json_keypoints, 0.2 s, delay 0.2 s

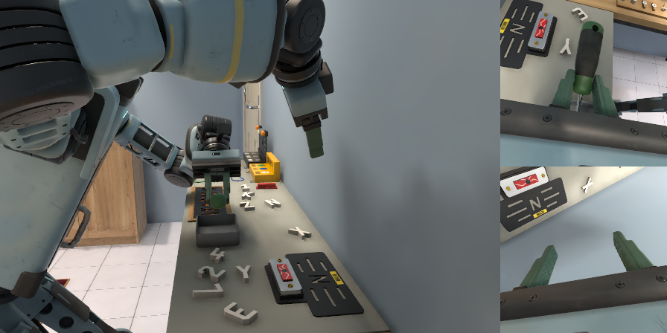R 474 -308 294, 36 57 -74, 0 79 61, 82. L 357 -80 120, -11 -79 -61, -99 14 -1, 26. Base. Camera 235 -927 381, 22 95 -22, 97 -23 -1
{"right": {"points": [430.7, -376.1, 382.5, 474.0, -348.6, 262.6, 474.3, -267.8, 324.6]}, "left": {"points": [369.5, 14.9, 192.7, 333.8, -76.3, 119.6, 379.6, -83.0, 120.2]}, "base": [0.0, 0.0, 0.000]}

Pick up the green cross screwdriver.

{"right": {"points": [425.2, -311.2, 357.7, 452.7, -264.5, 241.8, 455.9, -199.8, 302.7]}, "left": {"points": [421.5, 36.1, 192.3, 394.8, -73.6, 150.3, 414.6, -76.7, 150.6]}, "base": [-0.1, -0.1, 0.000]}
